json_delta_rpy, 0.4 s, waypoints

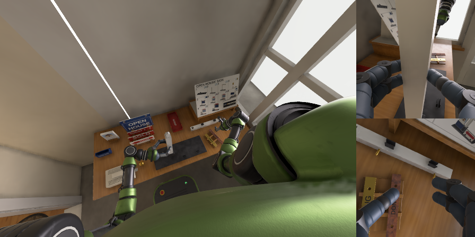R 435 -502 855, 51 -7 -86, 40 -86 31, 46, tips 0 -32 146, 12 31 147, -12 31 147. L 376 -50 951, 29 -93 -25, -96 -28 -7, 27, tips 0 23 145, 12 -21 146, -12 -21 146. Base. Camera 97 -25 1723, 50 -18 -85, -34 -94 0

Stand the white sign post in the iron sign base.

{"right": {"position": {"x": 0.1, "y": 0.0, "z": 0.0}, "thumb": {"thumb_x": 0.0, "thumb_y": 0.3, "thumb_z": -0.3}, "index": {"index_x": 0.0, "index_y": 0.4, "index_z": 0.1}, "middle": {"middle_x": 0.0, "middle_y": 0.4, "middle_z": 0.1}}, "left": {"position": {"x": 0.5, "y": -0.1, "z": -12.7}, "rotation": {"roll": 0.0, "pitch": 0.0, "yaw": 0.1}, "grip": 0.10, "thumb": {"thumb_x": 0.0, "thumb_y": -24.9, "thumb_z": -9.6}, "index": {"index_x": 0.0, "index_y": 21.0, "index_z": -7.9}, "middle": {"middle_x": 0.0, "middle_y": 21.0, "middle_z": -7.9}}, "base": {"forward": 0.0, "left": -0.1, "turn_left": 0.0}}
